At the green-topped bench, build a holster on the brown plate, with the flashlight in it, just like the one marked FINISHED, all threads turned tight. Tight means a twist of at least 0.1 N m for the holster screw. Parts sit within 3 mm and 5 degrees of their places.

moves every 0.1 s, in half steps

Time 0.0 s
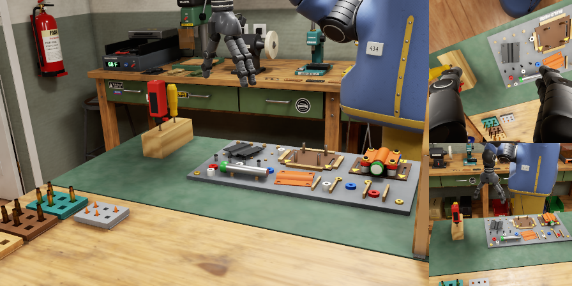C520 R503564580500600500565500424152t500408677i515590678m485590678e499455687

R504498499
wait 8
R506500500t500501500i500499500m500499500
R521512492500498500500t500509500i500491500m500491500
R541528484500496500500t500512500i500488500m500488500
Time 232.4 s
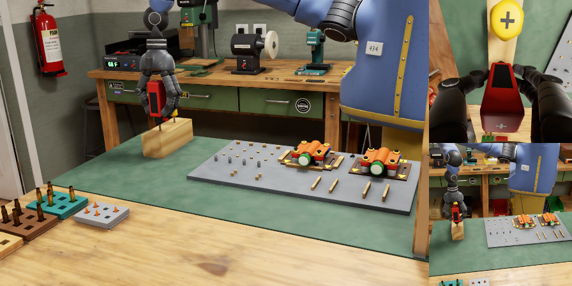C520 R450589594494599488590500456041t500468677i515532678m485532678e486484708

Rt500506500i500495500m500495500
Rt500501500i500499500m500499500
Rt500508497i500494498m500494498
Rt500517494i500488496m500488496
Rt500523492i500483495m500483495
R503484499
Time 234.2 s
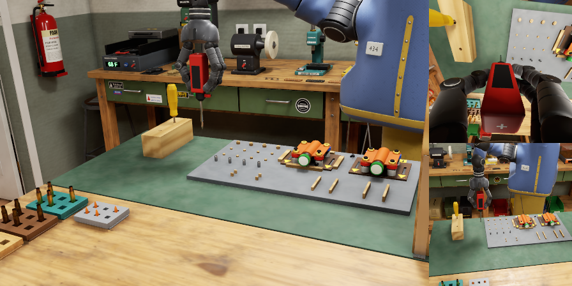C520 R487568575493599488590500456036t500471676i515530678m485530678e491468694

R602496451e504488449
R601496452e504488447
R603496455e507486446
R602496457e507486444
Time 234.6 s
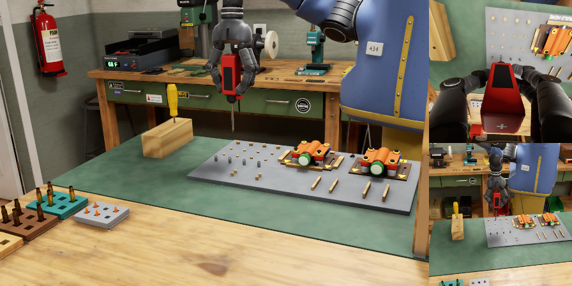C520 R509568565493599488590500456036t500471676i515530678m485530678e493463680

R604496458e509486440
R604494458e514484437
R603496459e516484436
R600500463e514490435
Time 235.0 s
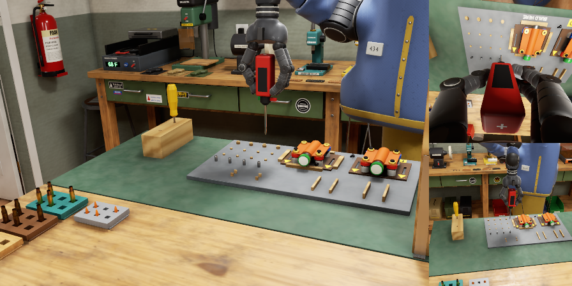C520 R531568556493599488590501456036t500471676i515530678m485530678e497458665

R593508467e514494437
R573518475e508502448
R547524484e499512464
R523520493e493514481
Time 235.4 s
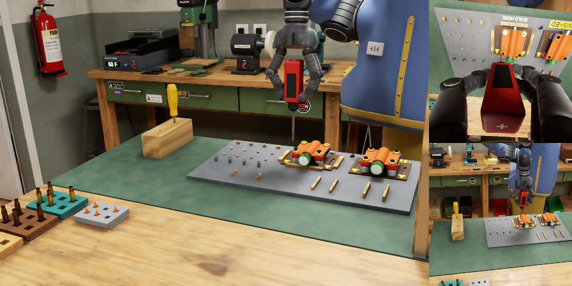C520 R547573550493599488590501456036t500471676i515530678m485530678e501457652

Re492510498
R504496499
R504496499498500499500
R504496499
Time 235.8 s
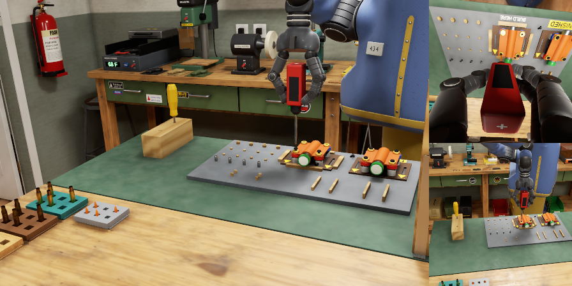C520 R547574550494599487590500456036t500471676i515530678m485530678e500458651

hold
R503500499
R501506496501500498500
R502512494
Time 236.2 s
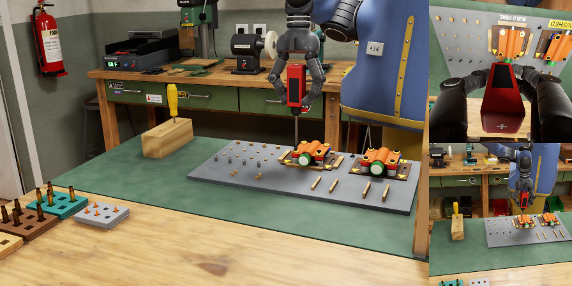C520 R547575549495599487590499456036t500471676i515530678m485530678e499459651

R501514496
R504510499
R504504501
hold
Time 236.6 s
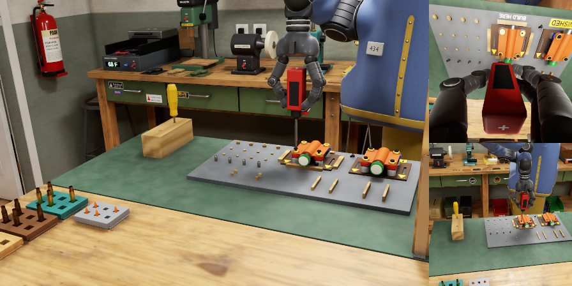C520 R547577549495599487590499456036t500472676i515530678m485530678e499460649

R502506501
hold
hold
hold
